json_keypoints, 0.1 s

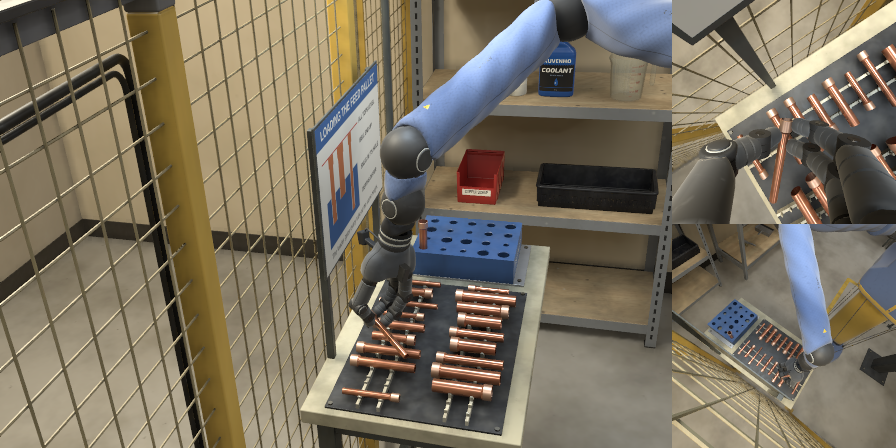R 822 -33 125, 25 1 -97, -33 -94 -10, 8, tips 0 -14 176, 15 18 178, -15 13 178. Base. Camera 140 1022 976, 52 -72 -46, -83 -55 -7
{"arm": {"points": [791.6, -34.3, 240.8, 826.8, -20.1, 126.2, 817.7, -46.0, 123.5], "thumb": [0.0, -14.3, 175.6], "index": [15.2, 18.3, 177.7], "middle": [-15.2, 13.2, 177.7]}, "base": [0.0, 0.0, 0.000]}

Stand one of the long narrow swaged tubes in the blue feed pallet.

{"arm": {"points": [785.9, -79.2, 253.3, 829.5, -58.2, 143.1, 817.4, -73.1, 137.3], "thumb": [0.0, 1.6, 168.0], "index": [15.2, 5.7, 173.4], "middle": [-15.2, 0.1, 171.6]}}
